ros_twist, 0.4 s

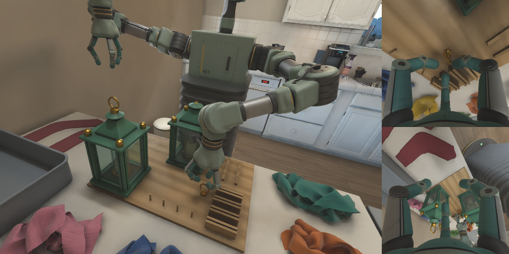R 368 -370 359, 0 0 -100, -44 90 0, 63, tips 0 -40 147, 34 20 147, -34 19 147. L 526 112 77, 0 0 -100, -98 21 0, 28, tips 0 22 133, 19 -11 133, -19 -11 133. Base. Camera 963 186 530, -83 -27 -50, -36 93 9

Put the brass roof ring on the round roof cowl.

right_twist: {linear: {x: 0.000, y: 0.000, z: 0.000}, angular: {x: 0.00, y: 0.00, z: 0.00}}
right_gripper: {position: 0.063}
right_thumb: {thumb_x: 0.000, thumb_y: 0.000, thumb_z: 0.000}
right_index: {index_x: 0.000, index_y: 0.000, index_z: 0.000}
right_middle: {middle_x: 0.000, middle_y: 0.000, middle_z: 0.000}
left_twist: {linear: {x: 0.000, y: 0.005, z: -0.069}, angular: {x: 0.00, y: 0.00, z: 0.00}}
left_gripper: {position: 0.028}
left_thumb: {thumb_x: 0.000, thumb_y: 0.000, thumb_z: 0.000}
left_index: {index_x: 0.000, index_y: 0.000, index_z: 0.000}
left_middle: {middle_x: 0.000, middle_y: 0.000, middle_z: 0.000}
cmd_vel: {linear: {x: 0.000, y: 0.000}, angular: {z: 0.000}}
